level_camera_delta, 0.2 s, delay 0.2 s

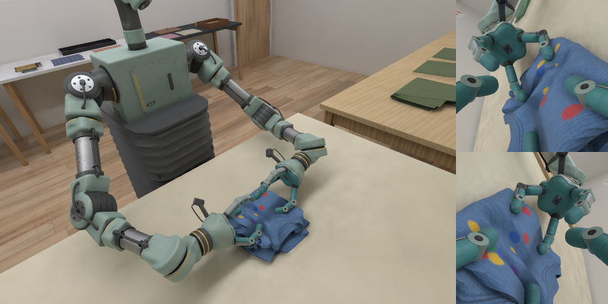R 12 548 455, 72 22 66, 67 -49 -56, 75, tips 0 -45 147, 39 23 146, -39 23 146. L 70 549 508, -72 22 -66, -50 49 71, 74, tips 0 45 147, 39 -23 146, -39 -23 146. Base. Camera 601, -5 59 80, 100 8 0

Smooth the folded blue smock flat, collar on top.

R500502500500500500502t500499500i500500500m499501501 L500502500500500500503t500504500i501500500m499500501
